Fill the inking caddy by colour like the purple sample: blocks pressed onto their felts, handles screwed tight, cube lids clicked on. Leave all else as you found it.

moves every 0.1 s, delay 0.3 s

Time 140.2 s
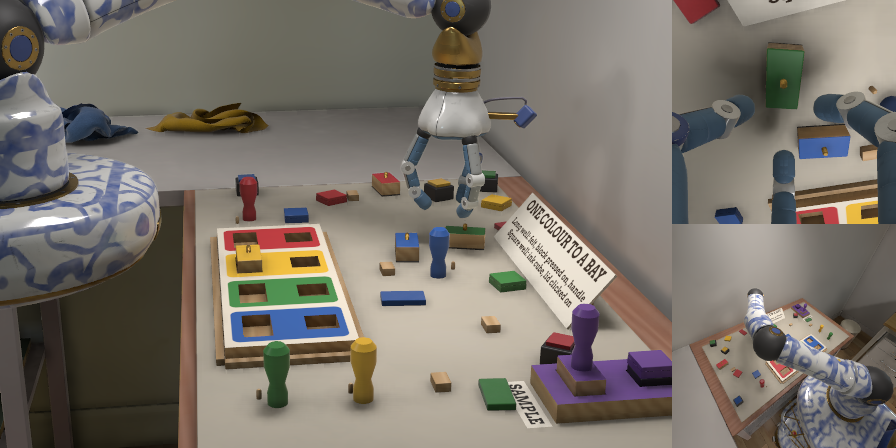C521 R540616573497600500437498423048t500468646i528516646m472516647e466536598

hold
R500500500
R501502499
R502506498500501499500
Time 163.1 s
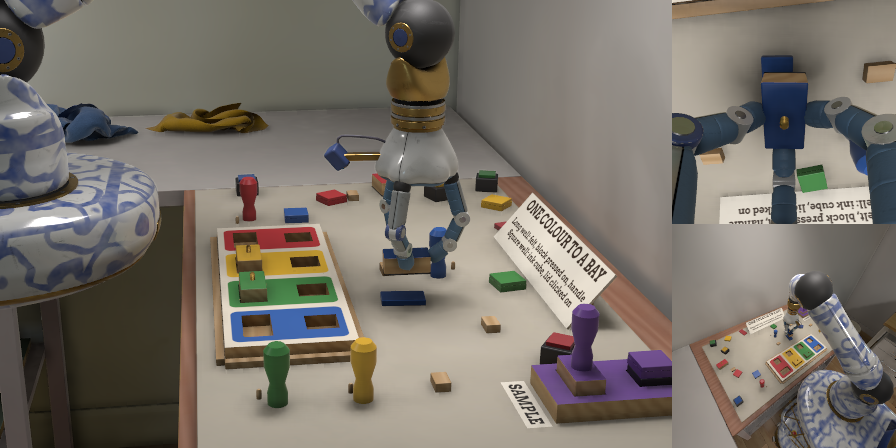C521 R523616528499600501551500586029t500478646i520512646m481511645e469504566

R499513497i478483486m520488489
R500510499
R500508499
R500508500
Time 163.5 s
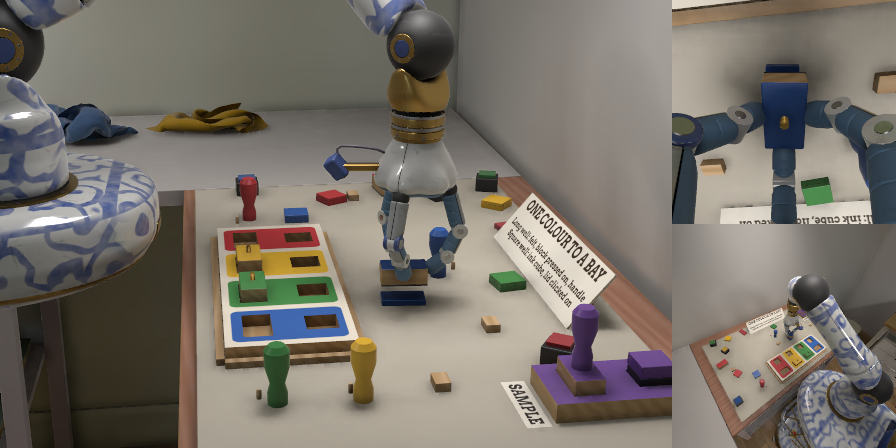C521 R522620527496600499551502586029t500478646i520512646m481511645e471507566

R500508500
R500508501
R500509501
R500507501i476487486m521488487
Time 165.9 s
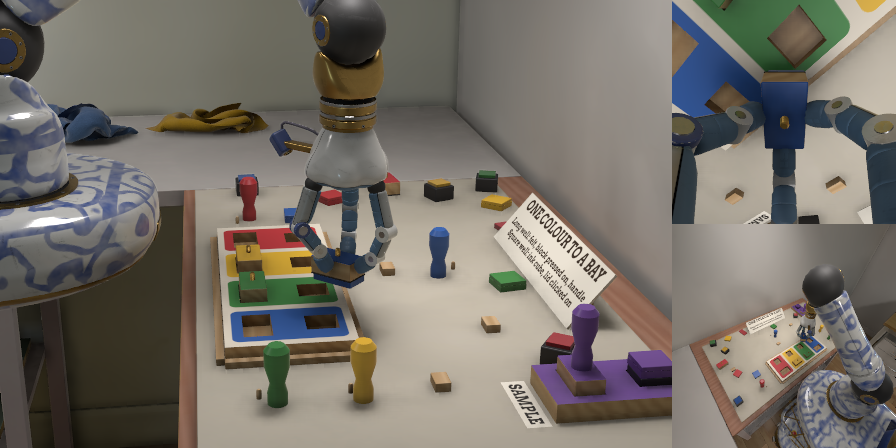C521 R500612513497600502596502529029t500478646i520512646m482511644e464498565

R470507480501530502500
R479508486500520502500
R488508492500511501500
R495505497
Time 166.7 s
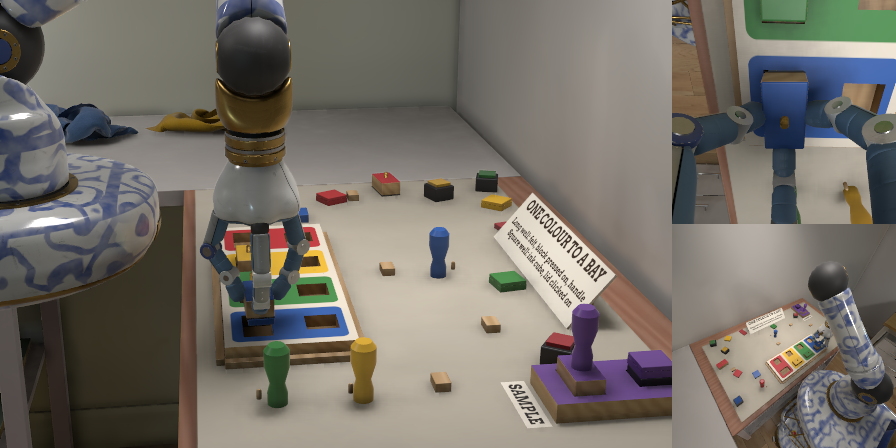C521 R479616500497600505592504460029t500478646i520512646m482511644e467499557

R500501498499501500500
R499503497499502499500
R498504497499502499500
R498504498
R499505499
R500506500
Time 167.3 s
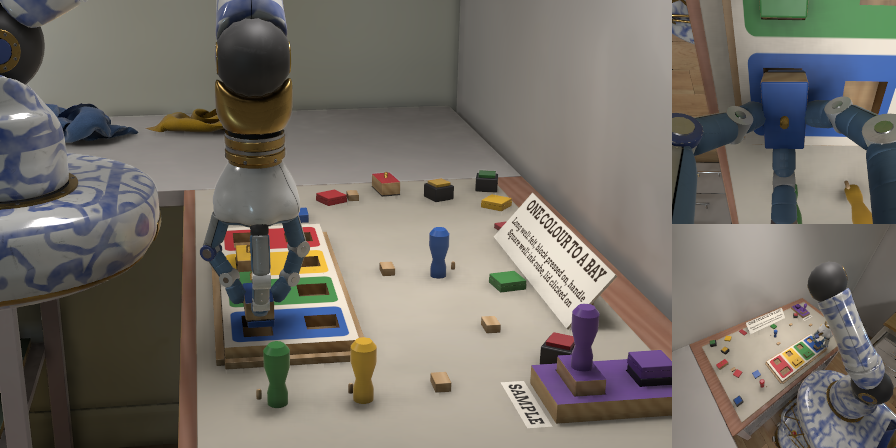C521 R479616499498600504591504459029t500478646i520512645m482511644e467499557

R500506500
R500505500
R500505500
hold
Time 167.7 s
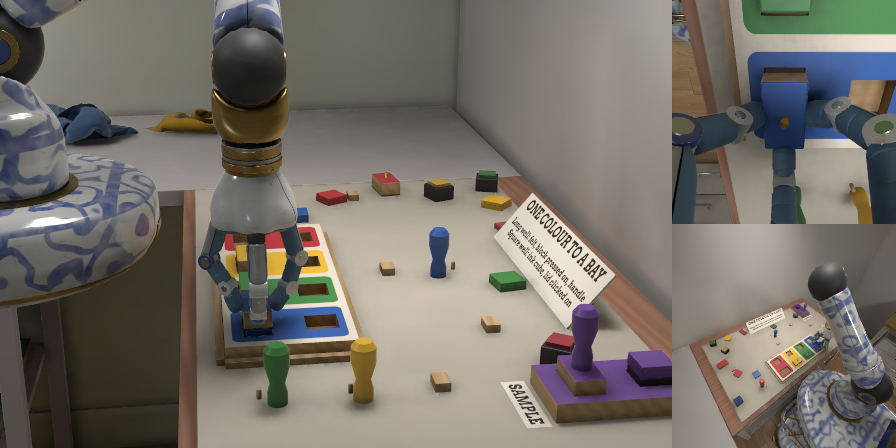C521 R478618499498600503591503458029t500478646i520512645m482511644e468500556

hold
hold
R500503500
R500507500
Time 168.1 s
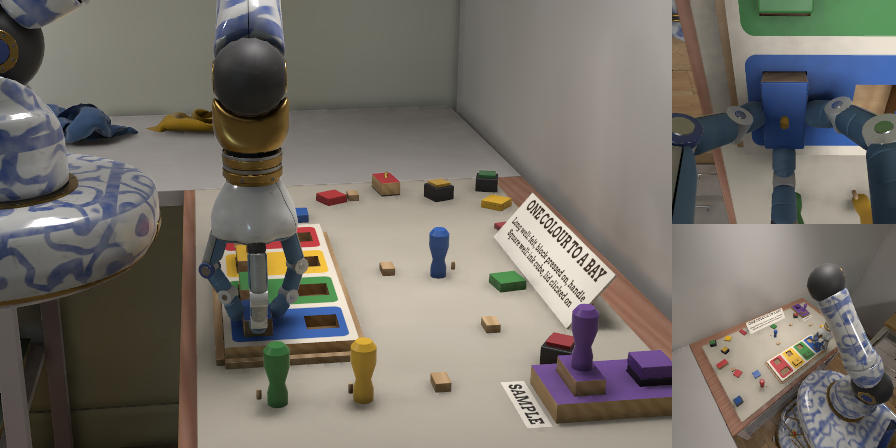C521 R478621499498600503591503458029t500478646i520512645m482511644e470501555

R501508499
R500509499
R500509500
Rt500514494i482490491m515491492
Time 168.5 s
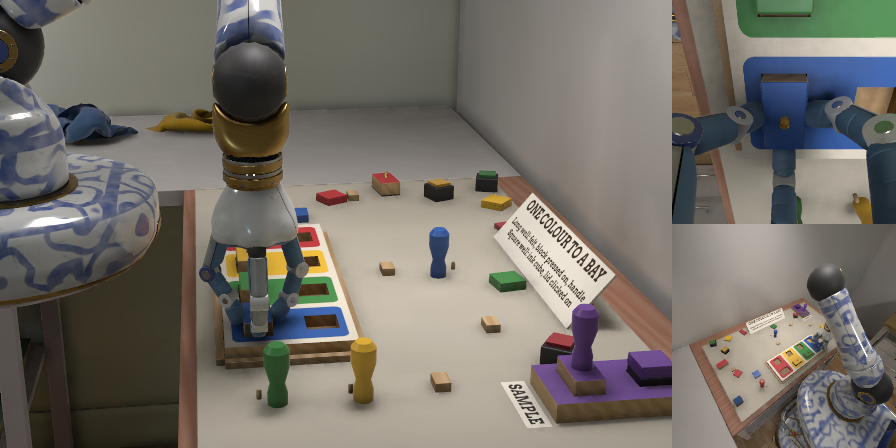C521 R478622499498600503591503458028t500478646i520511645m482511644e470502555

R500503501t500505498i494496498m505497499e502504503
R500499501t500499500i500499500m499500501
R500498501t500499500i501500500m498501501
R500498500t500499500i501500500m498501500
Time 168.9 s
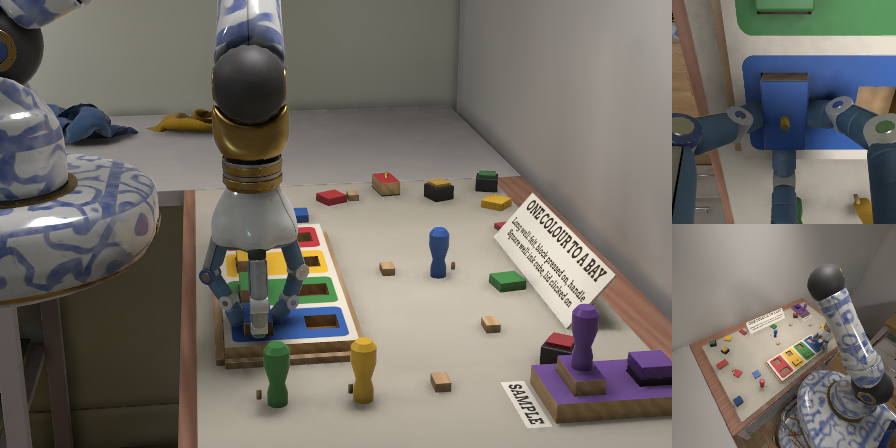C521 R478622499498600503591503458028t500478645i520512645m483510643e471502554

Rt500498500i502500500m498501500
R500499500m498501500
hold
hold
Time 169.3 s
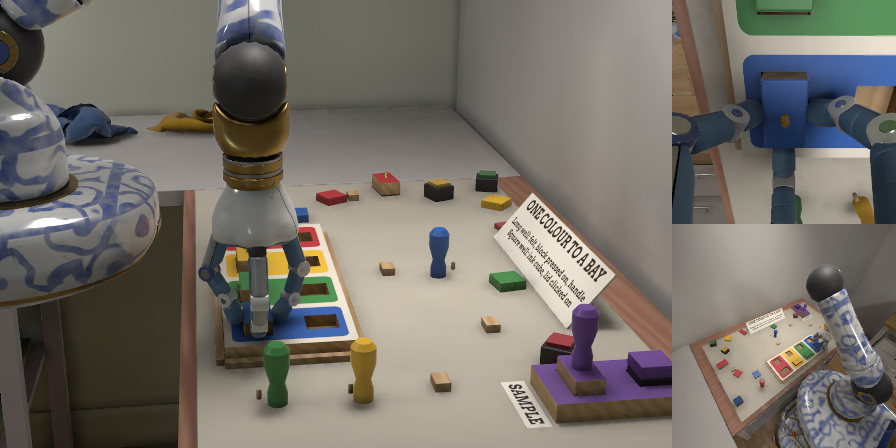C521 R478621499498600503591503458033t500475646i522513646m481511644e470502555

R499495500
R499490500
R499483501
R500479500t500497500i502501500m498501501
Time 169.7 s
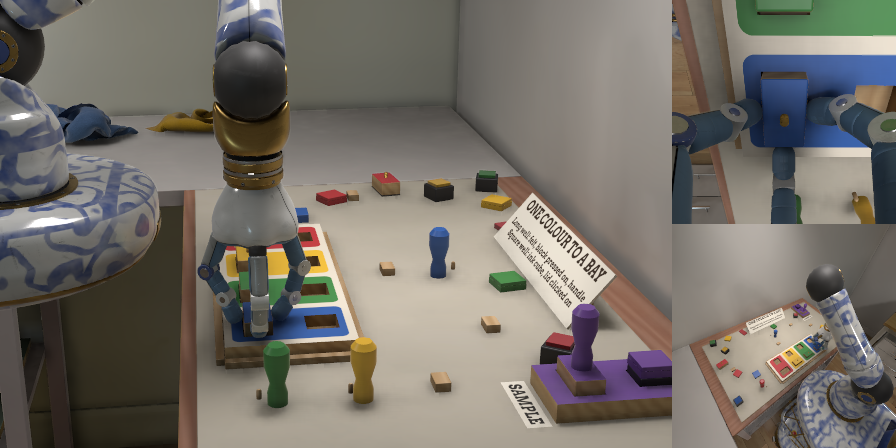C521 R478621499498600503591503458035t500474646i524513646m479512644e470502556

R500482500t500491501i508505501m491505502
R500487500t500485501i513508501m486509502
R500493500t500482500i516510500m482510501
Rt500481500i517510500m482511501
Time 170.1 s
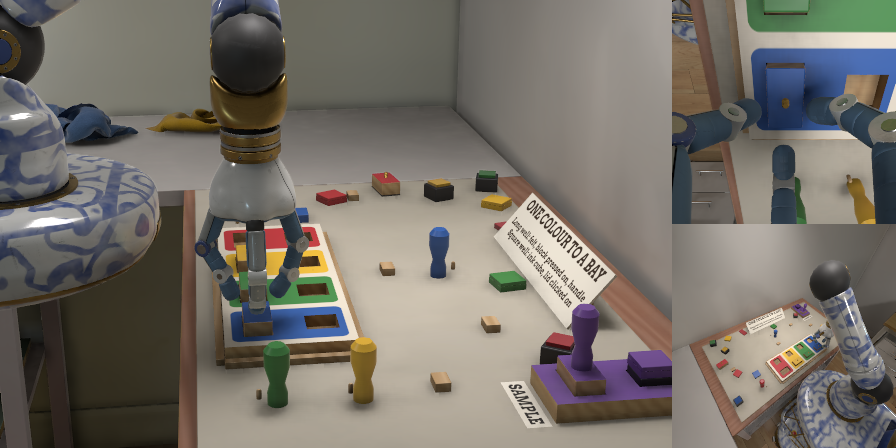C521 R478614499499600503591503458038t500472646i525513646m478512645e466498557

Rt500483500i515509500m483510500
hold
hold
B503505500
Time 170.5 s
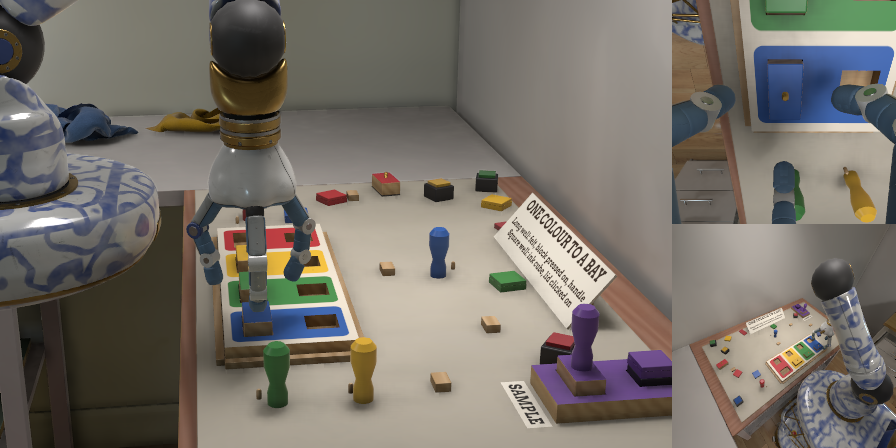C521 R478611499498600503591503458081t500451647i542524647m459524647e464496558

Ri501501500 B509515500
B515526499
B517530499
B513523499
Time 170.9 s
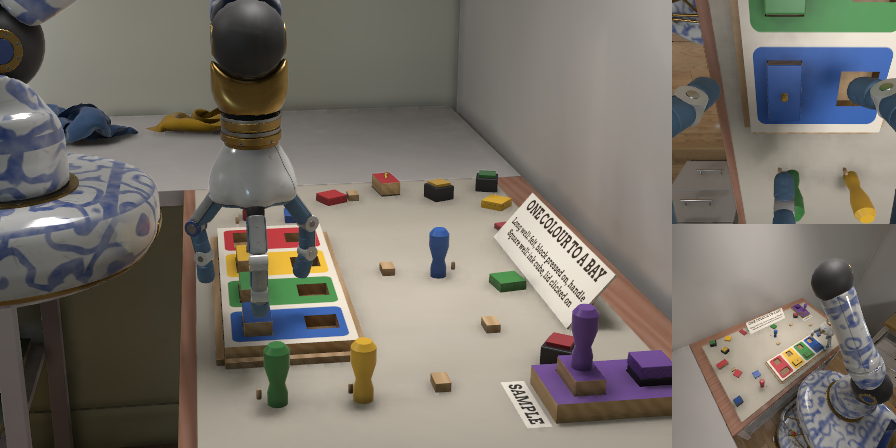C521 R479611500498600504591503458098t500443647i549528647m450529646e465496559

hold
hold
hold
hold
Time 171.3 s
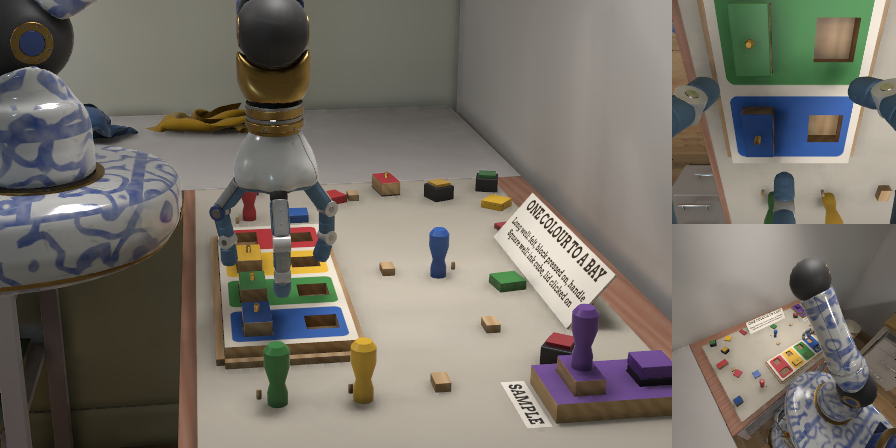C521 R484611512498600503591503458099t500443647i550529647m450529646e470496570

hold
hold
R502494502500499500500
R506489505499498500500
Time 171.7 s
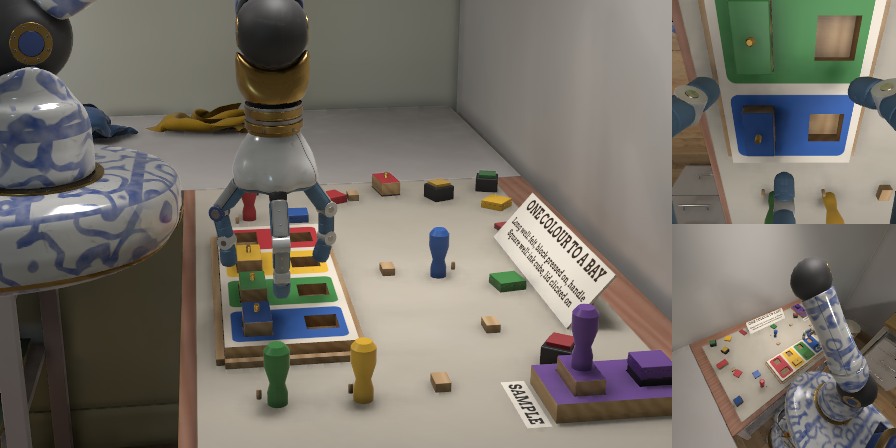C521 R484611511498600503591503458099t500443647i550529647m450529646e470496570

R515484513498494500500
R524483521497490499500
R532484528496487499500
R537486531495486500500e490505529
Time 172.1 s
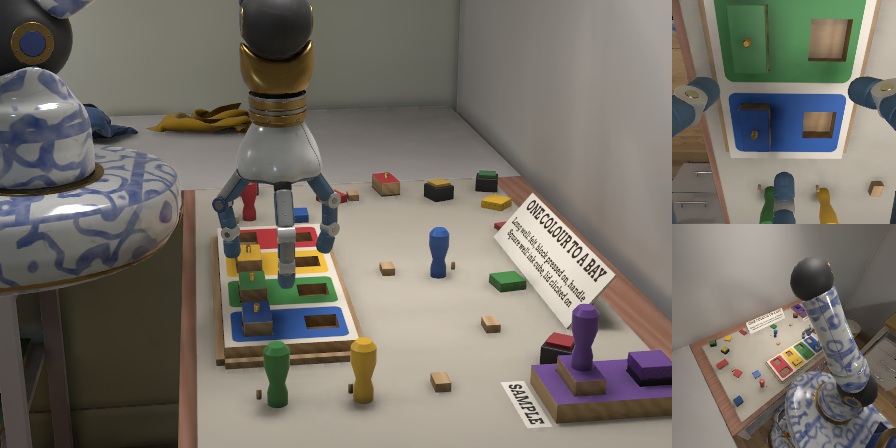C521 R485608512498600502592503460099t500443647i550529647m450529646e468495572

R541489534495485500500e494509529
R541491535495484500500e496510525
R540493534495484500500e498511521
R540494533495485500500e500513519
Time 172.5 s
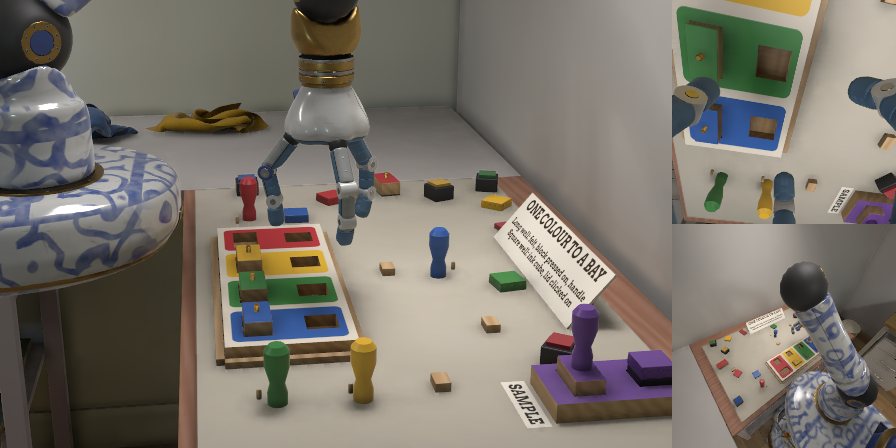C521 R500602523499600496598500478099t500443647i550529647m450529646e463495582

R541496534495484500500e503515517
R541498534495484500500e505517516
R541499533495484501500e508520514
R540500534495484501500
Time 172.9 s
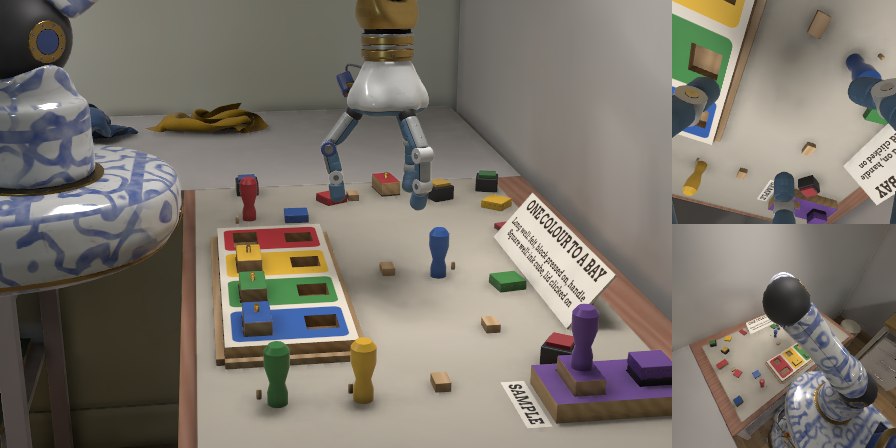C521 R518599537500599488600501501099t500443647i550529647m450529646e462500592

R541502534494484501500
R540503534494485502500
R541505533494485502500
R540508533495485502500e519531501
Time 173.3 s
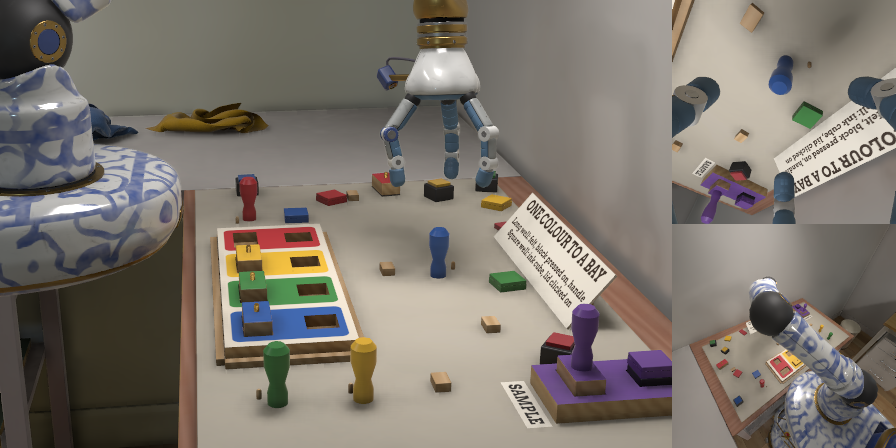C521 R536599551501598480597504525099t500443647i550529647m450529646e466508598

R539513532495485502500e522536498
R538517531495485502500e524538493
R533522526496488502500e523539489
R525525520497491502500
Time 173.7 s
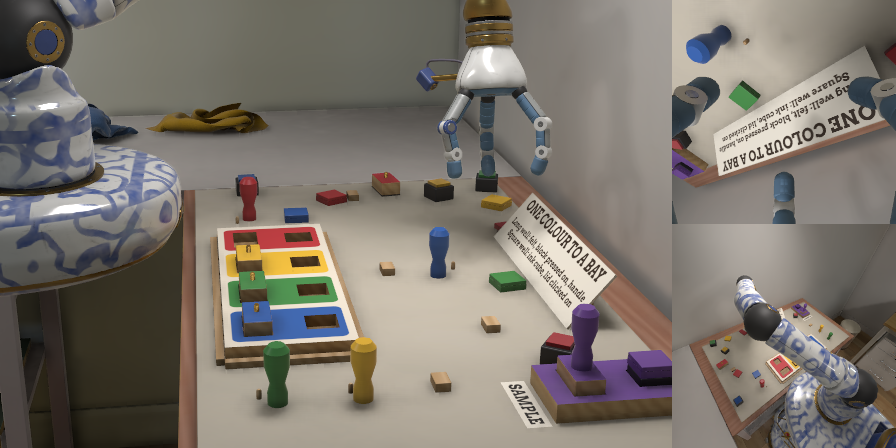C521 R553602565501596472589512545099t500443647i550529647m450529646e473521600

R515523511498494501500
R508518504
R503509500
hold
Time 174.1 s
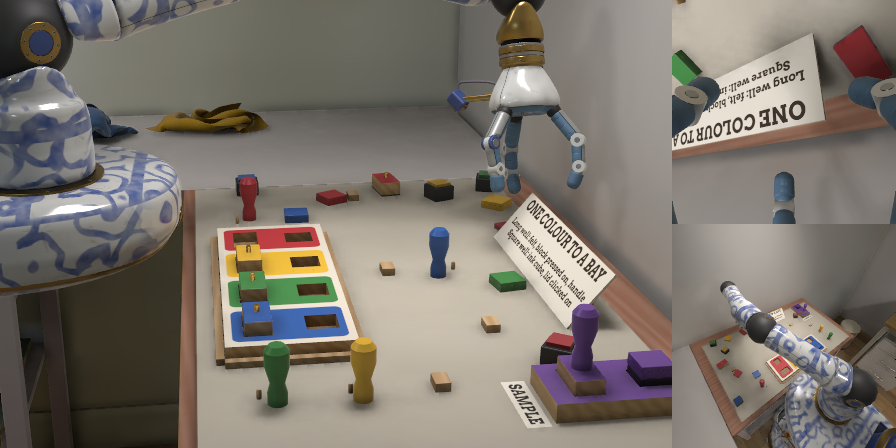C521 R566612575502594467579519558099t500443647i550529647m450529646e483537595

R500500500
hold
hold
R500501498
R501502496
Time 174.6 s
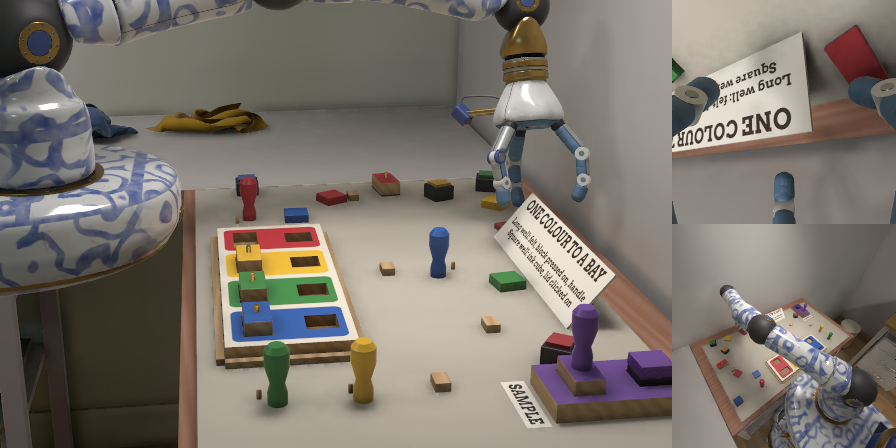C521 R567616575503594467579518559099t500443647i550529647m450529646e485542594

R501503495
R501504495
R501504495
R501503495
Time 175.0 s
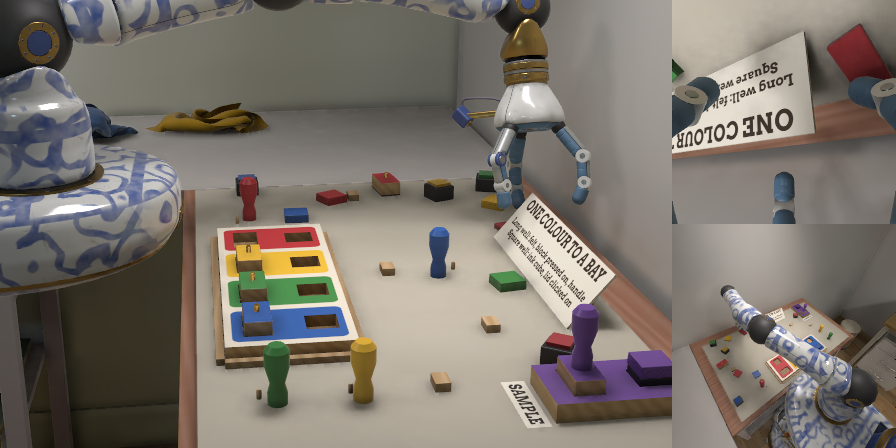C521 R567616574503594467579518559099t500443647i550529647m450529646e485542594

R501503496
R501504496
R501505496
R500505496
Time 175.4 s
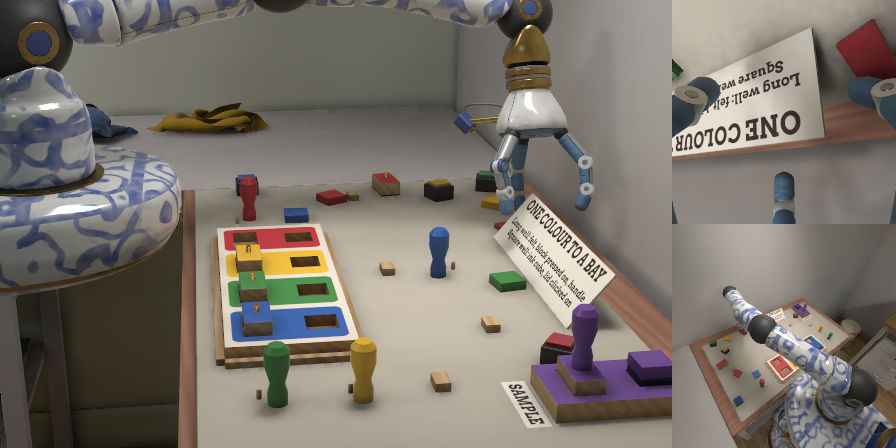C521 R568618572503594467579518559099t500443647i550529647m450529646e485542593

R500504496
R501504497
R501504497
R501504497
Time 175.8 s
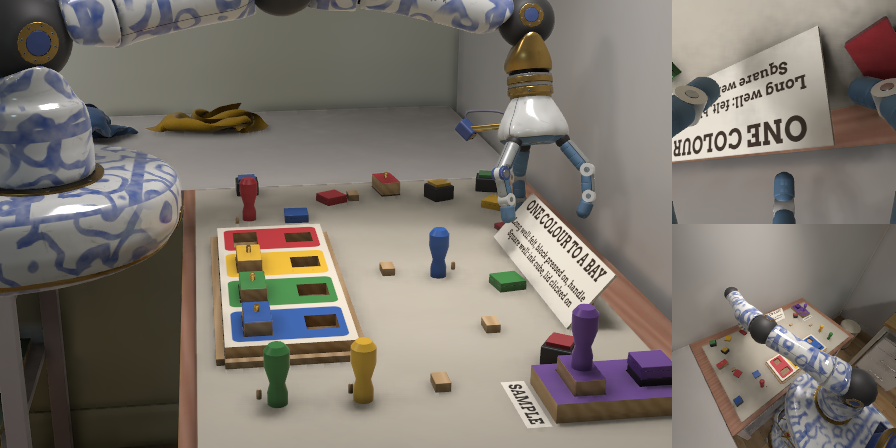C521 R568620571503594467579518559099t500443647i550529647m450529646e486543592

R500504497
R500503498
R499502500
R498501503
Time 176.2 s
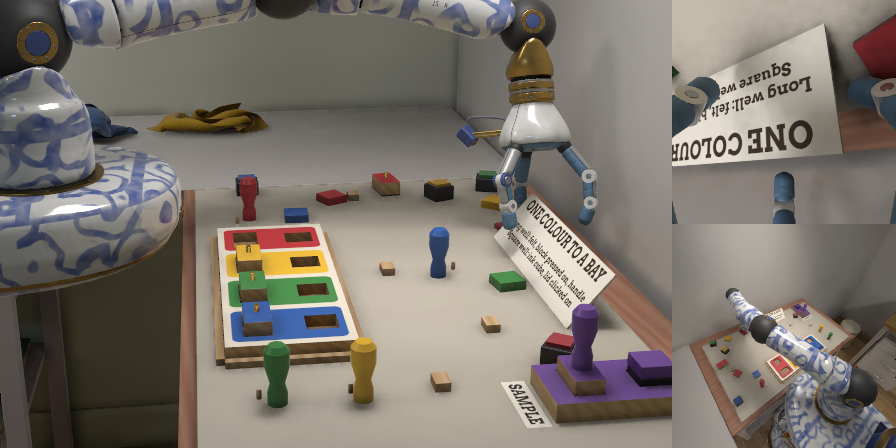C521 R568622569503594467579518559099t500443647i550529647m450529646e486544591

R498500505
R498499506
R498499506
R498500506
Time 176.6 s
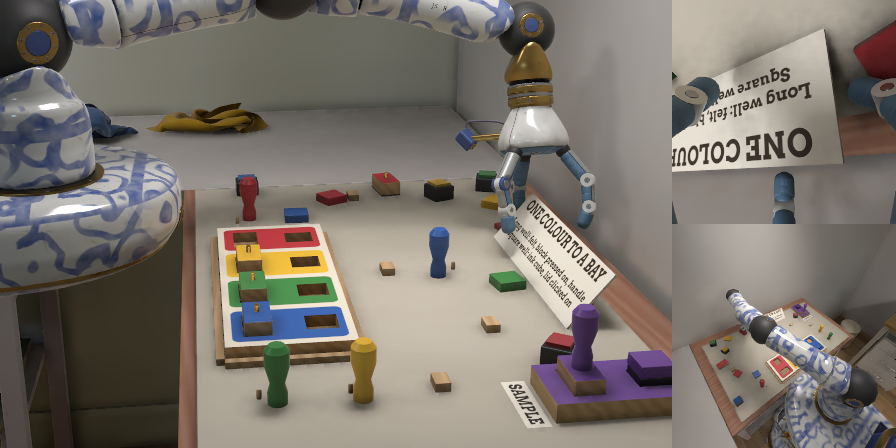C521 R568623570503594467579518559099t500443647i550529647m450529646e486544592

R498500505
R498500505
R498499505
R497499506
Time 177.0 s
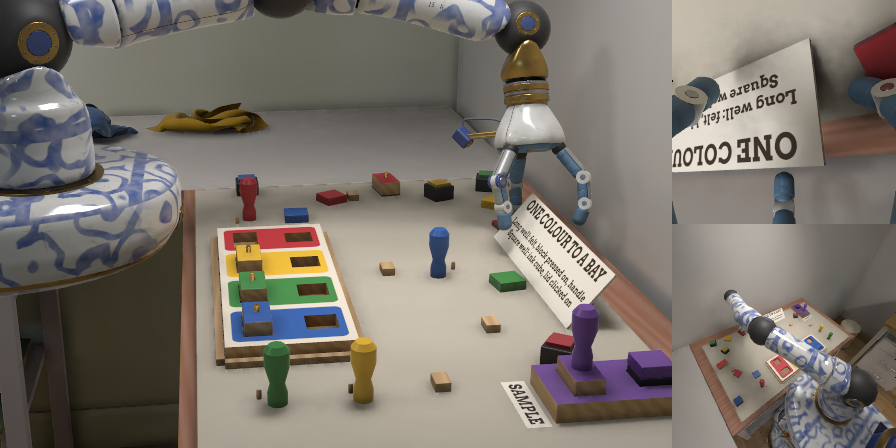C521 R567623572503594467579518559099t500443647i550529647m450529646e485544593

R497500506
R498500505
R498500504
R498500505
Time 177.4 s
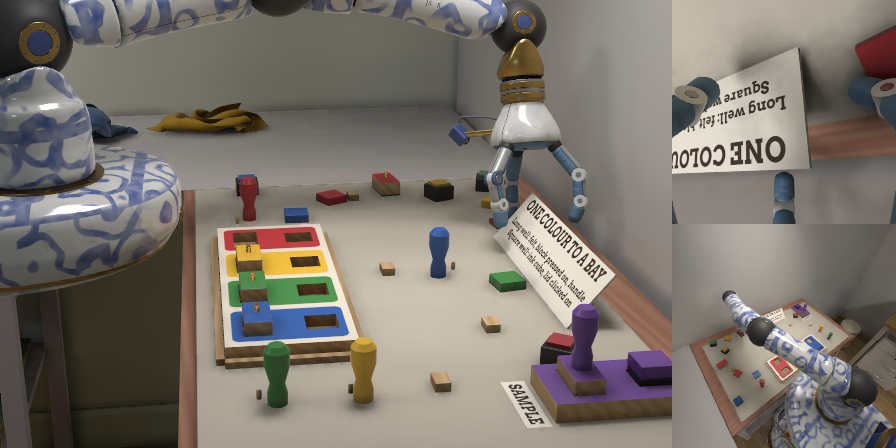C521 R566623575503594467579518559099t500443647i550529647m450529646e485544595

R498500506
R498500506
R497500505
R498498504
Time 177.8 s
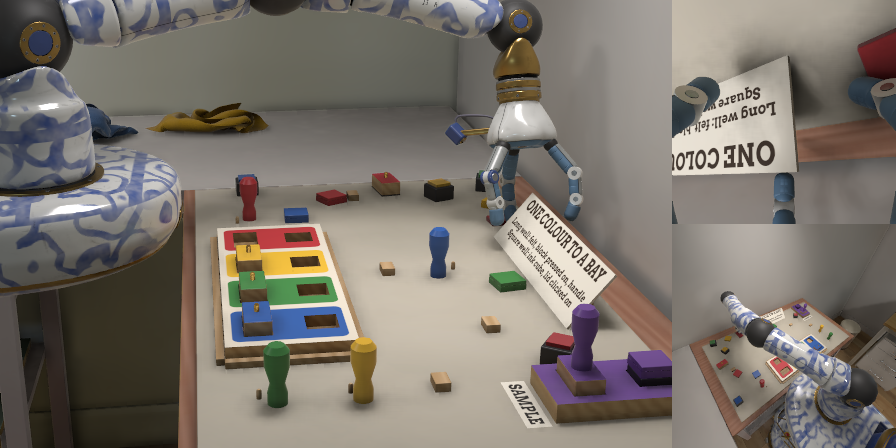C521 R565623577503594467579518559099t500443647i550529647m450529646e484544596

R499496503
R500495502
R500494502
R500494503
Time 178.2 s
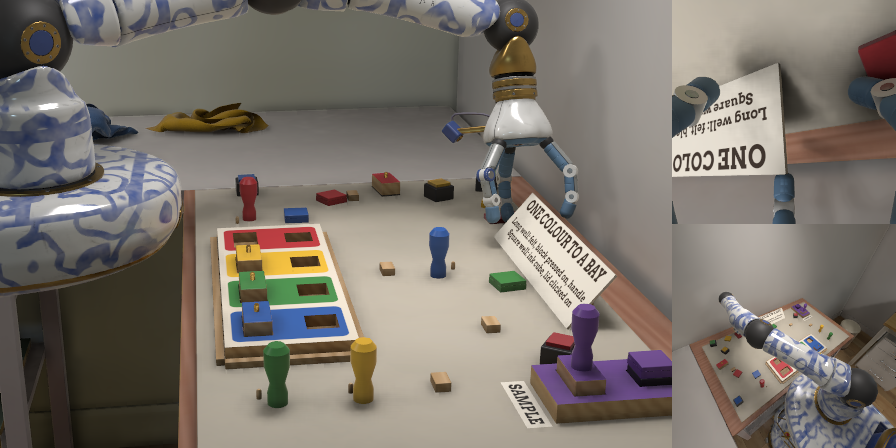C521 R565622579503594467579518559099t500443647i550529647m450529646e483543597

R499495503
R499495503
R499495503
R499496503
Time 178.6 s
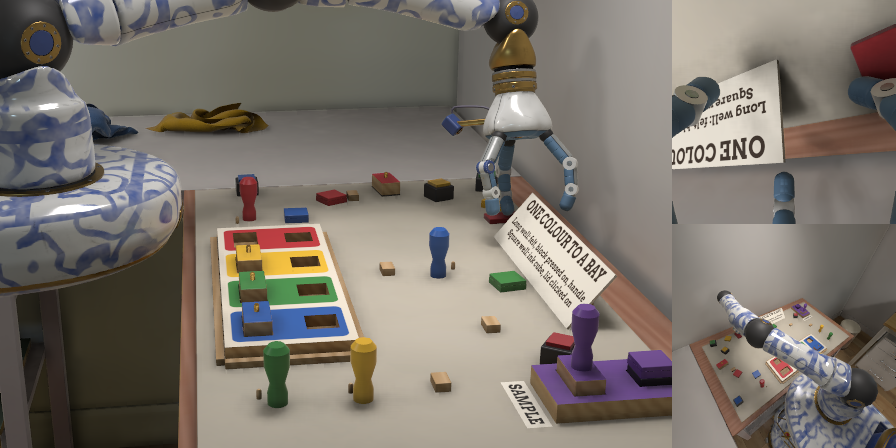C521 R565620580503594467579518559099t500443647i550529647m450529646e483543597

R499497503
hold
hold
hold
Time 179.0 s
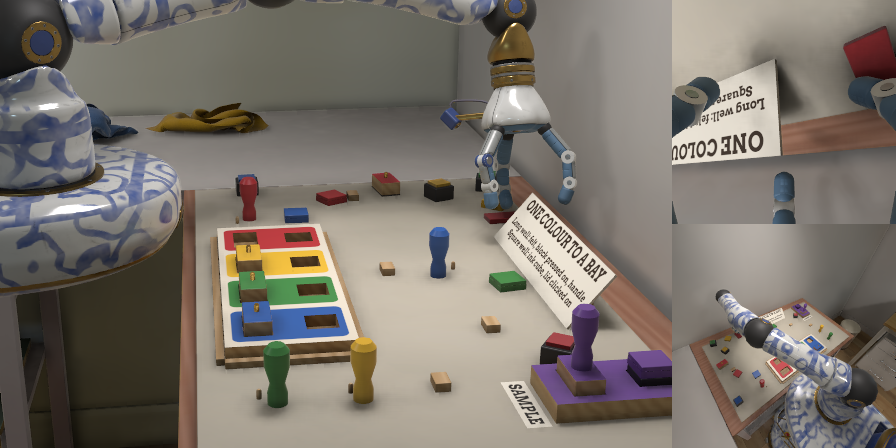C521 R564618582503594467579518559099t500443647i550529647m450529646e482542598

R500493500
R498484501e496493503
R492475508502505498500e490484509
R484470517504510497500t500503500i498499500m503498500e484476514
R474474528507516497500t500509500i493496500m508495500e476473518
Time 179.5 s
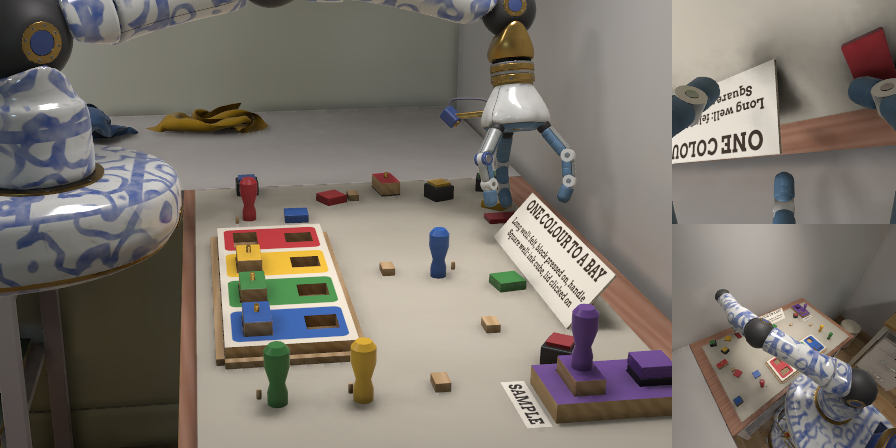C521 R564617582503594467579518559099t500443647i550529647m450529646e482541598

R466484536509520496500t500512500i490494500m511494500e471476524
R463494541509523496500i490494500m511494500
R462500542509524497500t500506500i490494500m511494500
R463506541509523498500t500509500i490494500m510494500
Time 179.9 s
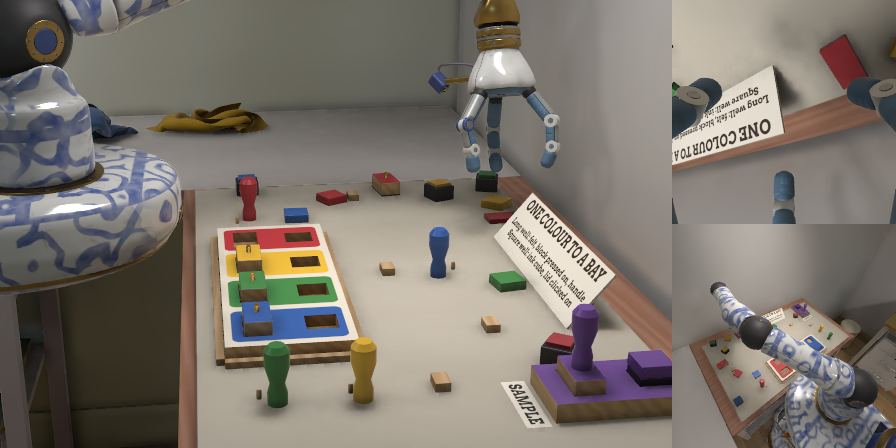C521 R558606589503596472587512548093t500446647i548528647m453527646e476532604

R463510541509523499500t500512500i489494500m509494500
R464514541509523500500t500511500i495498500m504497500e472496517
R465516540509523500500t500506500i495498500m504498500e474499517
R468517536508521500500t500503499i495497499m505498499e477500514
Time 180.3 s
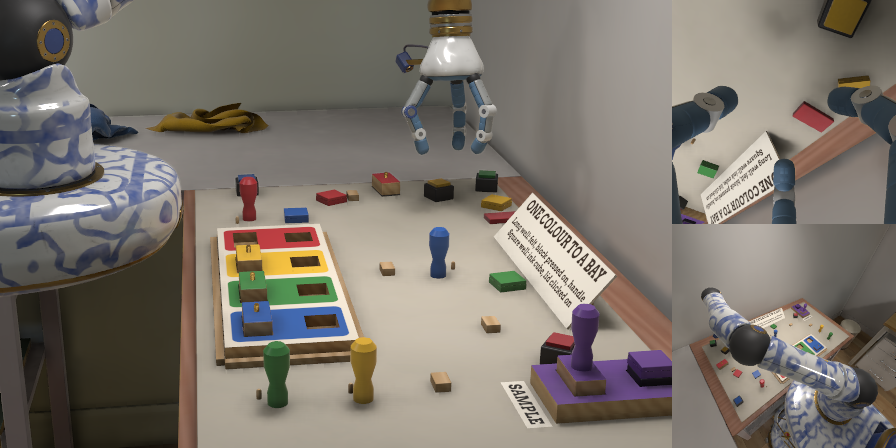C521 R543606607501599484599502517067t500457647i536520647m466520646e462524614

R472518531507518501500t500507498i489493497m511494497e481502511
R481516522505512501500t500501500i500499500m501500500
R489513513503507501500t500499501m497501501
R495507505t500497501
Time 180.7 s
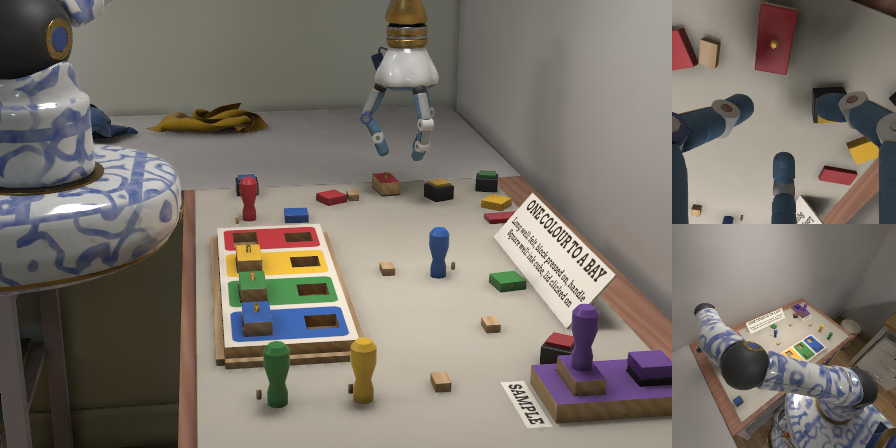C521 R528612625499600495599500483049t500467647i528517647m472516646e451523621

hold
hold
hold
hold
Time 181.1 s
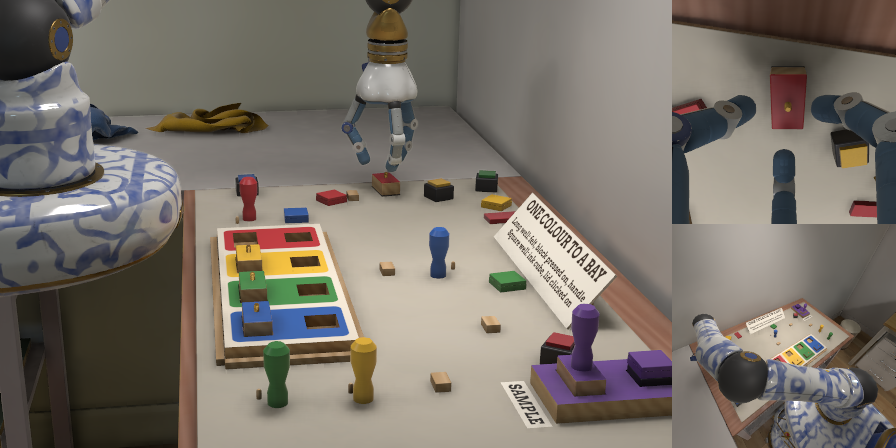C521 R522618631498600500596502471047t500469647i527515646m473516646e448525624

R501503499
R502507498
R503512498499500499500
R502515499t500503500i498499500m502499500
R501515500t500509500i493496500m507496500
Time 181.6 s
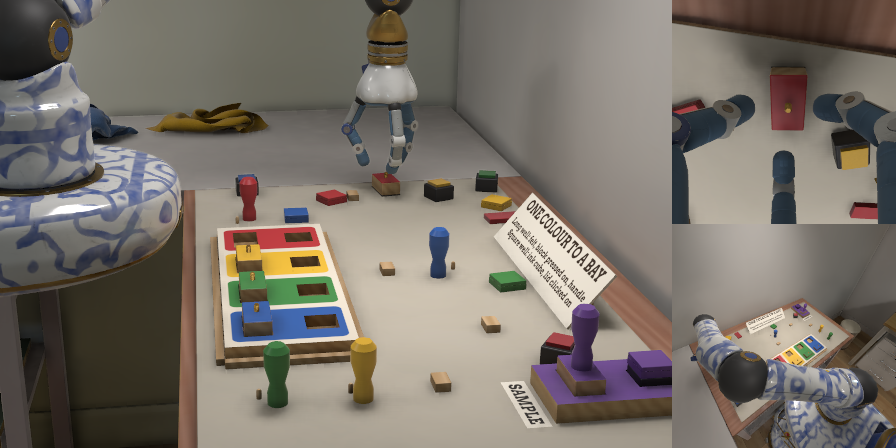C521 R523619631498600500596502471048t500468647i528516647m472516646e448525624

R501511499t500512500i490494500m510494500
R500506499t500512500i489494500m510494500
Rt500501500i496498500
Rt500508496i490494495m509495496
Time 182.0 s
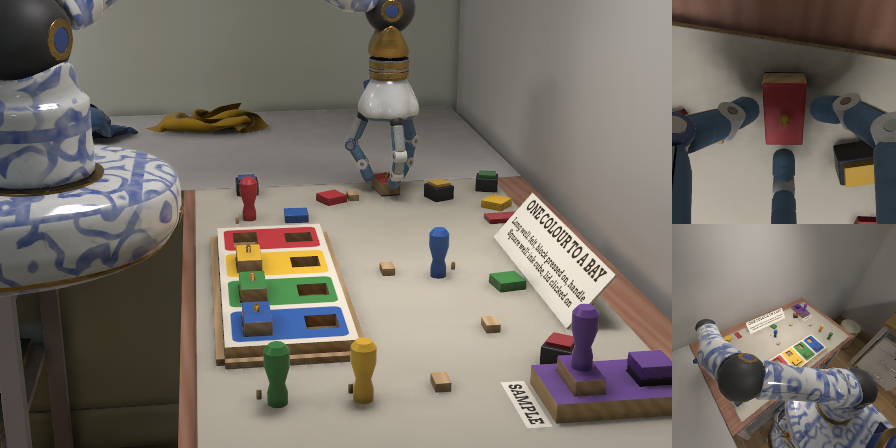C521 R523625631498600499596501471039t500474647i525514647m475514646e449528624

Rt500516491i480488488m519489489
Rt500522488i474484482m525486483
hold
Ri475484484m523487485
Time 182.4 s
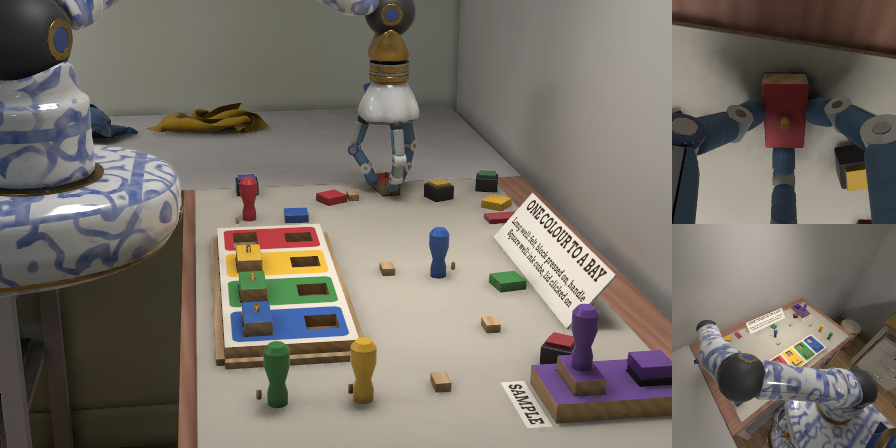C521 R523625630499600499596501471031t500477647i521512647m479512647e450529624

Rt500520490m523487486
R500499500
R500493500
R502485498500498500500
R509475492500489500500
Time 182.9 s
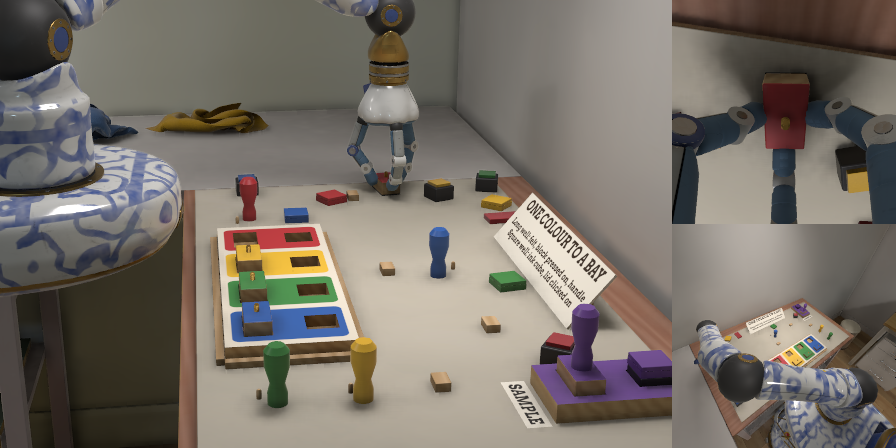C521 R523626631498600499596501471029t500478646i520512646m481511645e450529624

R519470485500478500500e512487488
R531473476500465500500e523491482
R539481470500455500500i476483484e533495476
R542489467501451500500e538499472
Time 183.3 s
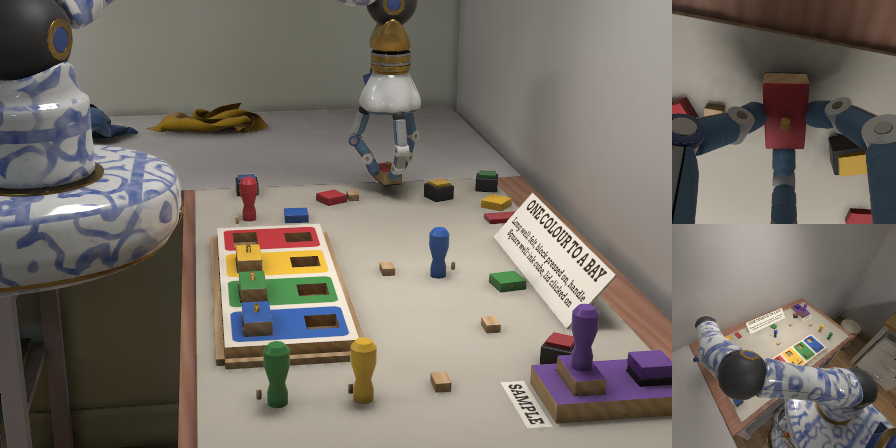C521 R525620629498600499597501477029t500478646i520512646m481511645e450525623

R542495467501450500500e539505470
R543500467500449500500e540511467
R542503468500450499500e538515467
R539507470500454499500e534519468
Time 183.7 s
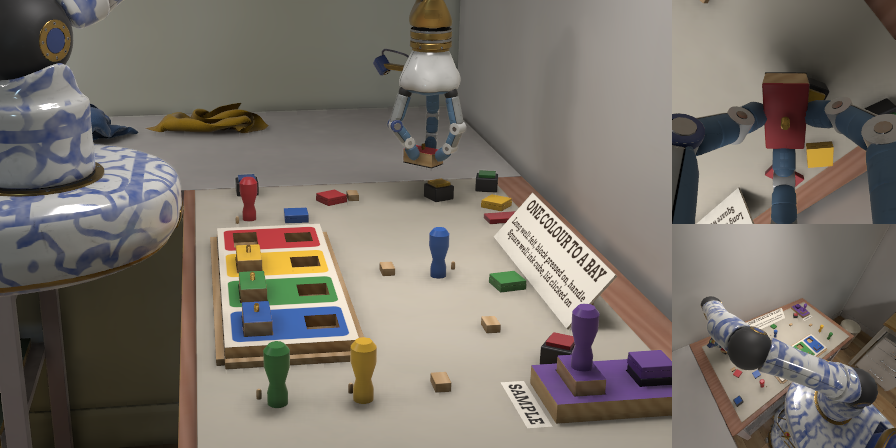C521 R540611618498600500593501537029t500478646i520512646m481511645e462523613

R533510474500460499500e530522470
R523511482501471499500e521519478
R514510490501483499500
R506506497500493499500
